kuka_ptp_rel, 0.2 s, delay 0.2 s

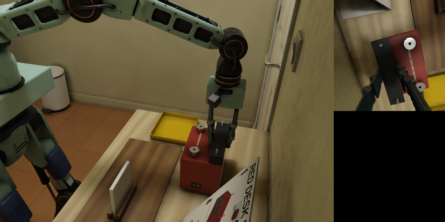R joints 0 65 15 49 -14 68 -79, 700 75 148, 0 0 -100, -100 -2 0, 37. Torso joints 427. Base. Camera 745 -616 660, -24 81 -53, 96 29 0

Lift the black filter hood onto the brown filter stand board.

PTP_REL {A1 0.12, A2 -2.20, A3 0.22, A4 0.11, A5 0.27, A6 2.06, A7 -0.09}
GRIP(0.8)
